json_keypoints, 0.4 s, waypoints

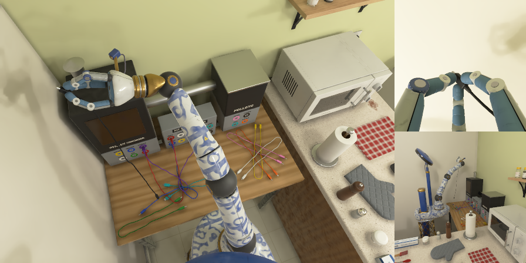R 472 353 865, 0 96 29, 1 29 -96, 10, tips 0 -16 147, 12 3 146, -11 2 146. Base. Camera 9 180 1335, 47 -15 -87, -32 -95 -1
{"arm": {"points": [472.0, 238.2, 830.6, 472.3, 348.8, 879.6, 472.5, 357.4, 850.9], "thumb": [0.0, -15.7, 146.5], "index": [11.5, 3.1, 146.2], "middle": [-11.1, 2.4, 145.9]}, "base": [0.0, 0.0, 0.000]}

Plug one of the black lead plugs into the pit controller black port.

{"arm": {"points": [471.9, 238.8, 831.5, 473.2, 351.0, 875.3, 473.2, 356.7, 856.1], "index": [-3.6, 1.6, 139.5], "middle": [4.7, 1.1, 138.5]}, "base": [-0.1, 0.0, 0.000]}
